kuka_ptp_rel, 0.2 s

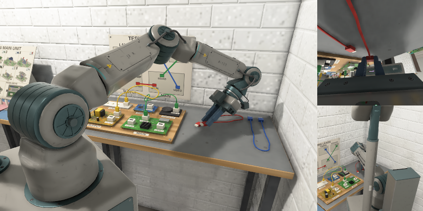R joints -18 72 -52 66 45 110 166, 562 -16 846, -67 24 -71, -33 -94 -1, 18. Torso joints 480. Base. Camera -8 -413 1204, 59 70 -40, 76 -65 -1

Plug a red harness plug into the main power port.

PTP_REL {A1 -1.93, A2 -3.16, A3 -0.22, A4 2.55, A5 -2.23, A6 0.51, A7 -4.81}
GRIP(0.0)
